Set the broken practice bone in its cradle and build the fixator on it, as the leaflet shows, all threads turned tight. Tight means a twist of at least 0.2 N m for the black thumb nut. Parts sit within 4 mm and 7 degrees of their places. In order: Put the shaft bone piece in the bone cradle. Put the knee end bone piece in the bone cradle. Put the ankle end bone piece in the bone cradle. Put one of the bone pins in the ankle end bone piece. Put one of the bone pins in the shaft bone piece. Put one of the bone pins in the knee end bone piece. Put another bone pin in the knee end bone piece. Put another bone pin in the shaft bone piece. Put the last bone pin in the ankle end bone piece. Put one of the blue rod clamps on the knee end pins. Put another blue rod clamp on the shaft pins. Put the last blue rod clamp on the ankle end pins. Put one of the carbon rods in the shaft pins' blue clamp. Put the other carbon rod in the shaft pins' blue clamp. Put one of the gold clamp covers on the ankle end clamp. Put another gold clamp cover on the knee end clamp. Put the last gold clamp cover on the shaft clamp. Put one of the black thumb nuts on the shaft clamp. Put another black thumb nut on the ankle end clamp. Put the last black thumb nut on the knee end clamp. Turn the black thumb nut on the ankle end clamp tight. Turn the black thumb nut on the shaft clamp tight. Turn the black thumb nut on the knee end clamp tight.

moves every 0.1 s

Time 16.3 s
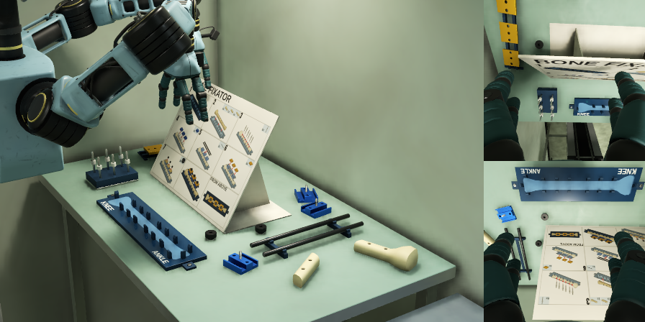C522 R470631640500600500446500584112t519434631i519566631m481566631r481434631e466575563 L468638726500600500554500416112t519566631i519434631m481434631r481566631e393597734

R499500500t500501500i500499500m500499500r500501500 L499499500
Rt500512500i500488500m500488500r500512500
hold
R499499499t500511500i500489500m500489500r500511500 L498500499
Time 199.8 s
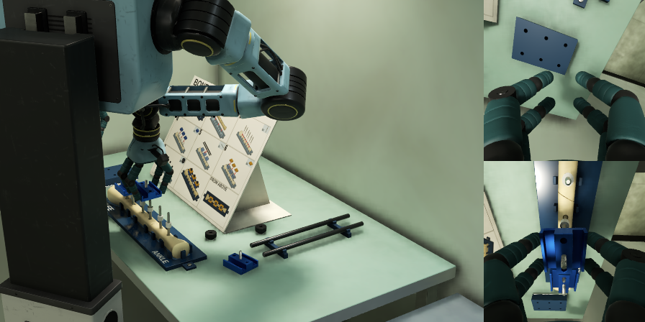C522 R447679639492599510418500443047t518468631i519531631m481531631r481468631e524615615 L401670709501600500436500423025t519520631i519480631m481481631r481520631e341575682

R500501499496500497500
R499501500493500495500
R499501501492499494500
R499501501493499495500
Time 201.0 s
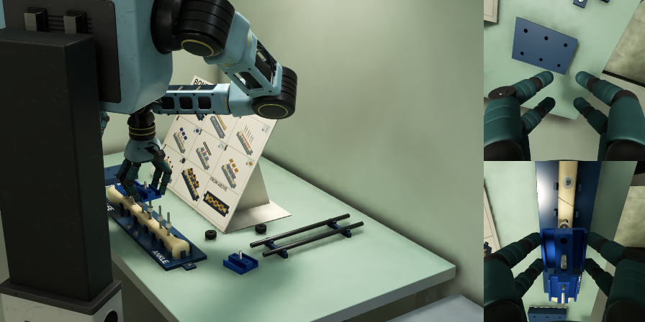C522 R446681640499600501418500443047t518468631i519531631m481531631r481468631e520616619 L401670709501600500436500423025t519520631i519480631m481481631r481520631e341575682

R500509497500503500500
R500510497500504500500
R500509497500504500500
R500507497
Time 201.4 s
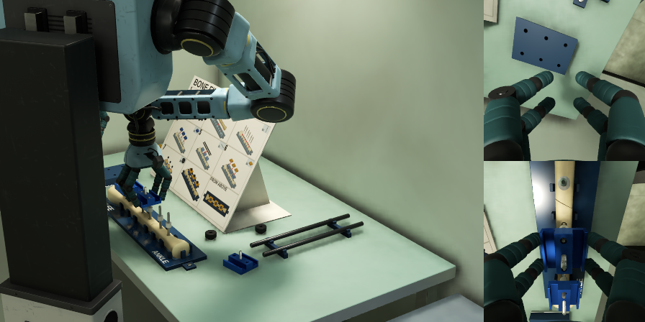C522 R446684639499600500416500446047t518468631i519531631m481531631r481468631e519617618 L401670709501600500436500423025t519520631i519480631m481481631r481520631e341575682

R500505498501502500500
hold
hold
R501500498500501500500
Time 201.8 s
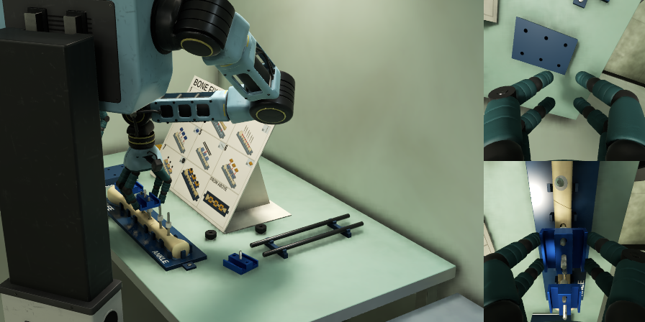C522 R446685639500600501415500448047t518468631i519531631m481531631r481468631e519618617 L401670709501600500436500423025t519520631i519480631m481481631r481520631e341575682

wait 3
Rt500504500i500493499m500492499r500509499
Rt500499500i500499500m500499500r500499500
Rt500498500i500502500m500502500r500498500
Rt500496500i500504500m500504500r500496500
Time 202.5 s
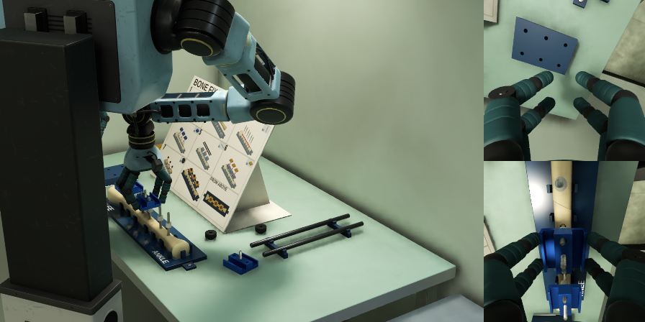C522 R446685639500600501414500448050t518466631i519532631m481532631r481466631e519618617 L401670709501600500436500423025t519520631i519480631m481481631r481520631e341575682

Rt500494500i500507500m500507500r500494500
Ri500507500
Rt500498500i500505500r500497500
Ri500502500
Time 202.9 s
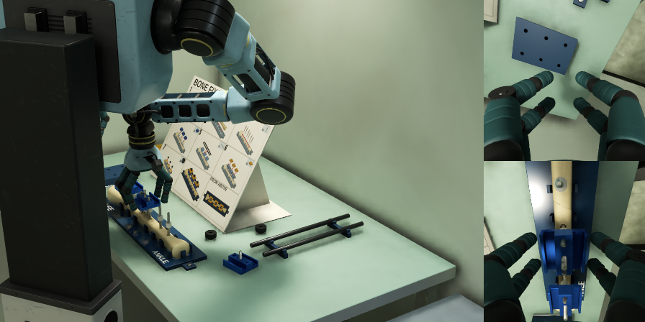C522 R446685639500600501414500448061t518461631i519538631m481538631r481461631e519618617 L401670709501600500436500423025t519520631i519480631m481481631r481520631e341575682

R500495499
R500488499
R500478499
R500469499e505489508
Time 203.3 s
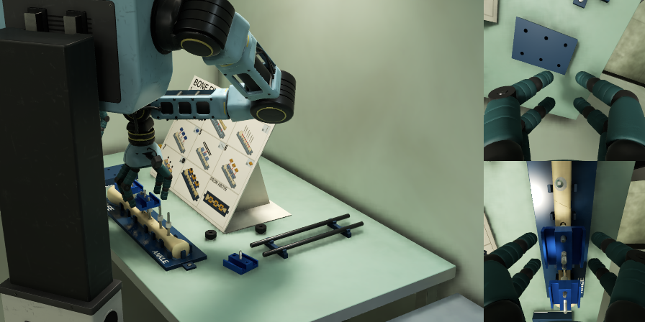C522 R446682639499600501414500448061t518461631i519539631m481539631r481461631e519617618 L401670709501600500436500423025t519520631i519480631m481481631r481520631e341575682

R500466499
R500468499
R500476499
R500486499
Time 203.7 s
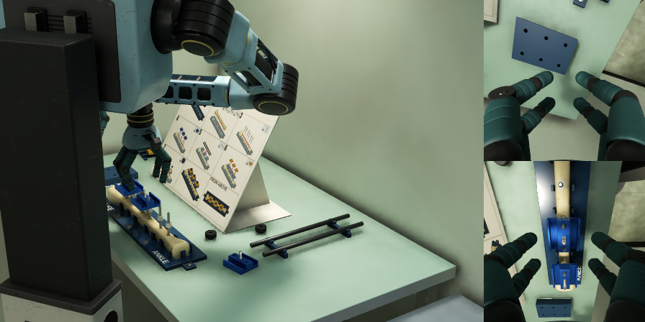C522 R446672639499600501414500448061t518461631i519539631m481539631r481461631e520614620 L401670709501600500436500423025t519520631i519480631m481481631r481520631e341575682

hold
hold
hold
hold
B495503491
